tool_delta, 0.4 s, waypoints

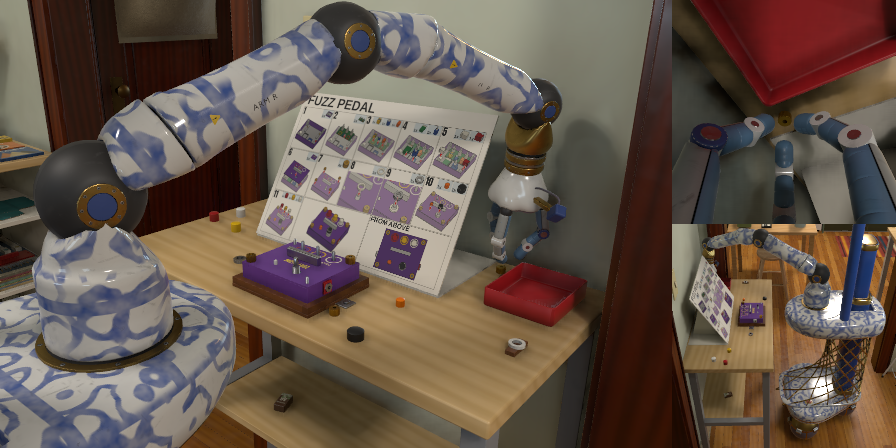R 285 386 951, -3 99 17, -99 -5 13, 21, tips 0 -19 147, 16 10 147, -16 9 147. Base. Camera 432, 0 34 94, 100 0 0

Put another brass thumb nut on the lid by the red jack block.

R495504532500500500499t500500500i500500500m499500500 B500500500
